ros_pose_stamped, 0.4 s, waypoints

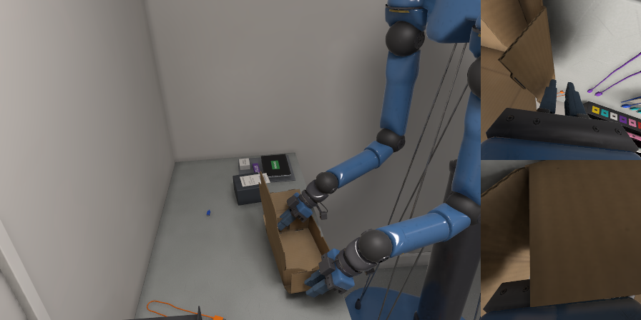R 522 -59 41, 75 6 -66, -8 100 1, 7. L 492 277 93, 61 -21 -76, 9 98 -20, 20. Base. Camera 678 952 885, -3 -87 -49, -99 8 -8
right_pose: {position: {x: 0.5216, y: -0.0590, z: 0.0408}, orientation: {x: -0.034, y: 0.910, z: 0.020, w: 0.414}}
right_gripper: {position: 0.0068}
left_pose: {position: {x: 0.4919, y: 0.2765, z: 0.0934}, orientation: {x: 0.008, y: 0.939, z: -0.107, w: 0.327}}
left_gripper: {position: 0.0200}
base: {forward: 0.0000, left: 0.0000, turn_left: 0.000}

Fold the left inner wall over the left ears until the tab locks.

right_pose: {position: {x: 0.5239, y: -0.0612, z: 0.0265}, orientation: {x: -0.037, y: 0.907, z: 0.016, w: 0.420}}
right_gripper: {position: 0.0000}
left_pose: {position: {x: 0.5061, y: 0.2267, z: 0.0910}, orientation: {x: 0.051, y: 0.918, z: -0.225, w: 0.324}}
left_gripper: {position: 0.0643}
base: {forward: -0.0001, left: 0.0000, turn_left: 0.000}
